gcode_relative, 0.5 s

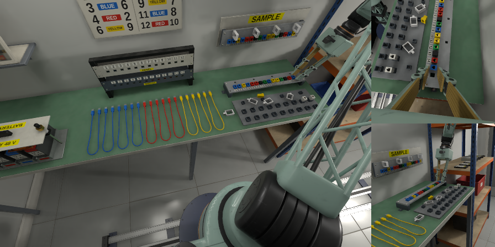R 665 -624 919, 1 38 -93, 100 -1 0, 31. Base. Camera 48 195 1579, 53 -12 -84, -22 -98 0

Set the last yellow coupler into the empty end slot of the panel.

G91 G1 X-16.6 Y34.0 Z41.0 A0.8 B0.3 C-2.6 S30.7
